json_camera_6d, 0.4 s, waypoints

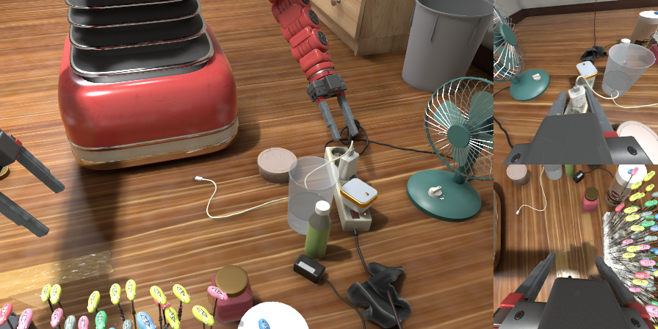R -312 65 640, 43 65 63, 7 67 -74, 80. L 231 -75 962, 32 92 -20, -92 26 -29, 38. Camera 713, 0 -76 -65
{"right": {"position": [-0.312, 0.065, 0.640], "rotation": [0.902, -0.359, -0.240, 0.070, 0.669, -0.740], "gripper": 0.080}, "left": {"position": [0.231, -0.075, 0.962], "rotation": [0.221, -0.281, -0.934, -0.920, 0.257, -0.295], "gripper": 0.038}}

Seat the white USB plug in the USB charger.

{"right": {"position": [-0.312, 0.065, 0.640], "rotation": [0.902, -0.359, -0.239, 0.069, 0.668, -0.741], "gripper": 0.080}, "left": {"position": [0.223, -0.097, 0.964], "rotation": [0.234, -0.243, -0.941, -0.923, 0.249, -0.294], "gripper": 0.038}}
